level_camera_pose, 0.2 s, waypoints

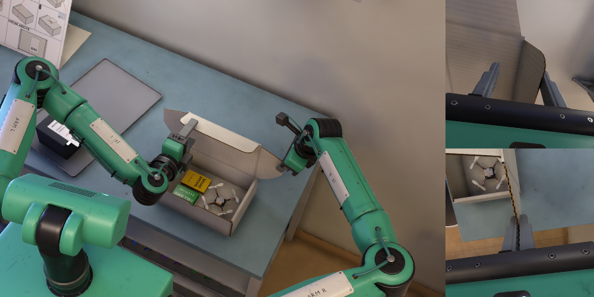R 261 1347 899, -31 94 15, 43 -1 90, 2. L 20 1290 951, 44 14 89, 6 -99 12, 60. Base. Camera 2356, 6 82 57, 100 -8 0
R565837475469594515543499590002 L505823488544514589506401512060 B500500500

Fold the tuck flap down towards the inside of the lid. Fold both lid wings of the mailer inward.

R565837475469594516543499590000 L496819492541537583517407533050
